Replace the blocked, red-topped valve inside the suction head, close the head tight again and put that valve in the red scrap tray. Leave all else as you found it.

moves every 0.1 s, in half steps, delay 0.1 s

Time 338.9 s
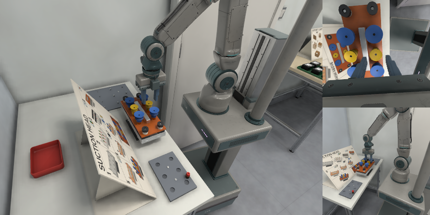C539 R498622407498600502587501549045e563509429

R549502414499500498481
R556514401
R556522401
R557526402497500499500
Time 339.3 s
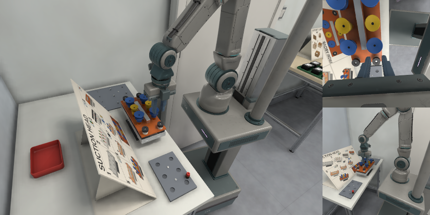C539 R509622387498600502587500549026e566508426

R555528403
R555532403
R553536404e456516456
R553540404
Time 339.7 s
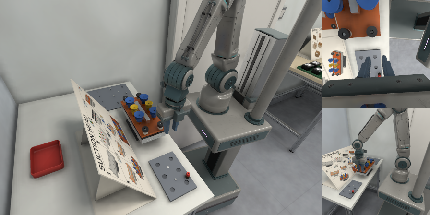C539 R521629367499600501587501549026e560510420

R552544407497500499500
R552548410
R548550416
R538544434
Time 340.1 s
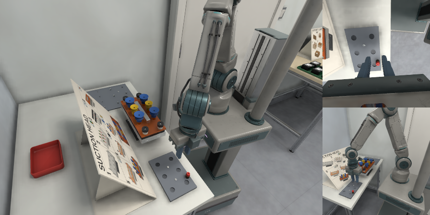C539 R532638347499600501587501549026e551515407

R527534454
R512518477497500499500
R503506494
hold
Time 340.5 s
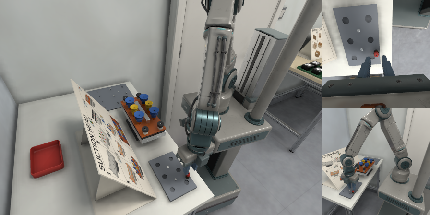C539 R536644339499600500587501549026e548520396

hold
R500516500
R499532503
R499536503
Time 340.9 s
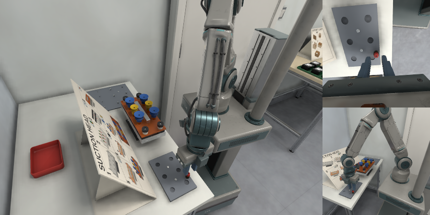C539 R536647339499600499587501549026e548520395

R500528500
R501516502
hold
hold
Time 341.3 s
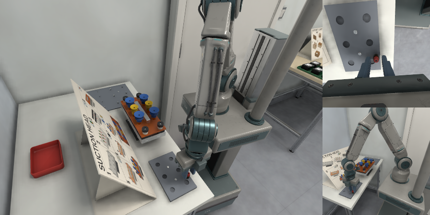C539 R536652339499600499587501549026e546523392

R500500500500500500474
hold
hold
hold
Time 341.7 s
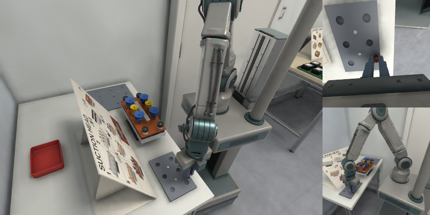C539 R536652339499600499587501549011e546523392

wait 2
R500472500
R496440500
R486410504
R474396506e524466565
R458392511
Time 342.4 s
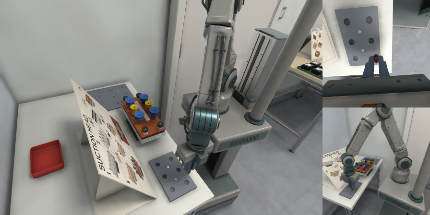C539 R535641340499600499587501549011e550518399

R445396513
R433404516
R425410518
R417418520
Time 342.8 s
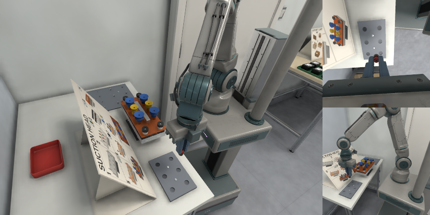C539 R524619342499600499587501549011e554513411

R411422522
R406430522
R402436522
R398440524
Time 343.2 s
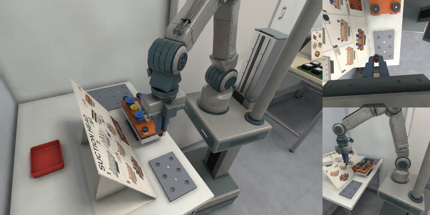C539 R506602347499600499587501549011e553512415

R397444525
R395448526
R394454525
R391458527
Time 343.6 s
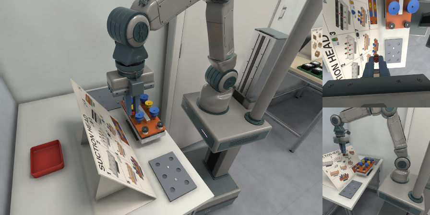C539 R485590352500600500587501549011e545515414

R391464527
R388468526
R386476527e417554488
R386484527
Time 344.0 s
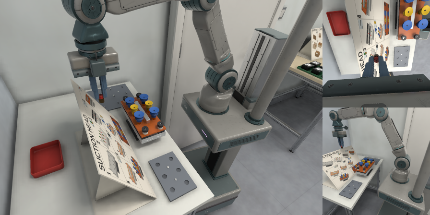C539 R461581358500600500587500549011e531523411

R389494528
R410504520
R436510514
R467506507
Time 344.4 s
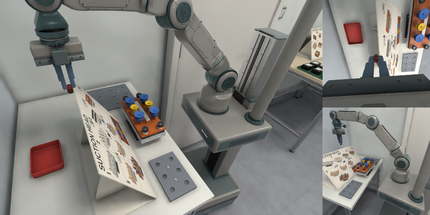C539 R439579363500600500588500548011e514537407

R489502502
hold
hold
R499500503
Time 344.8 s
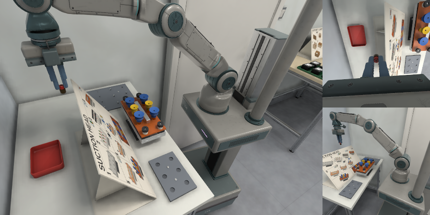C539 R435580364499600500588501548011e510542406

B506500501
B512500501
B513500500
hold
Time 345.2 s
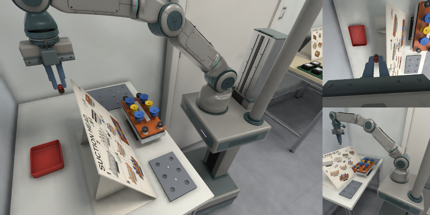C539 R433580363499600500587501549011e508541405

hold
B501500499
B503500500
B504500500
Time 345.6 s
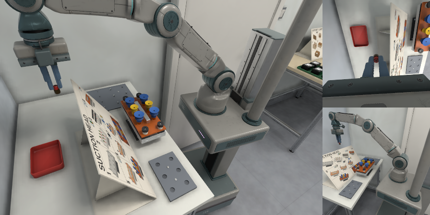C539 R431580363499600500587501548011e506541404

B504500501
B505500501
B506500501
B507500500
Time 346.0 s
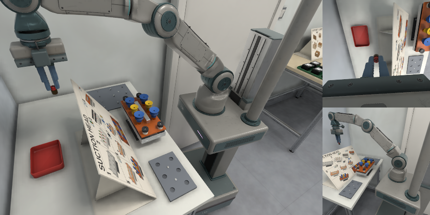C539 R429580362499600500587501549011e504541404

B508500500
B509500499
B509500500
B509500500
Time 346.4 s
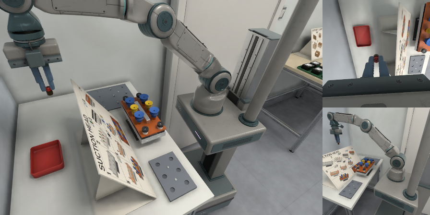C539 R426580361499600500587501549011e501541403

B510500500
B511500500
B511500500
B511500500
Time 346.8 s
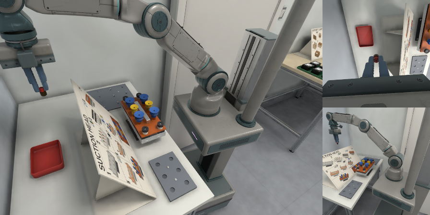C539 R422580359499600500587501549011e497541401

B511500500
B511500500
B511500500
B511500500
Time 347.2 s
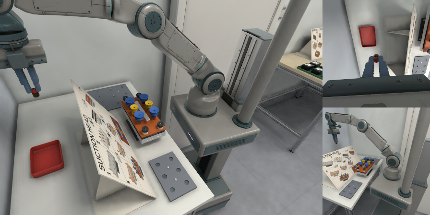C539 R418580358499600500587501549011e493541399

B511500500
B510500500
B510500500
B510500500
